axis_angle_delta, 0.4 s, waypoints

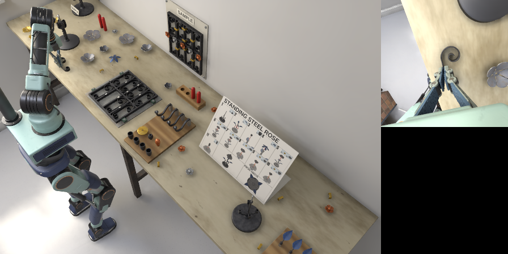R 318 488 30, 0 0 -100, 100 0 0, 2. Base. Camera -162 -1185 1468, 40 45 -80, 74 -67 0

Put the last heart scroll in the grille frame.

position: 0.5 -2.1 3.3; rotation: -0.01 0.01 -1.00 4.8; gripper: 0.0
base: 0.0 0.0 0.0
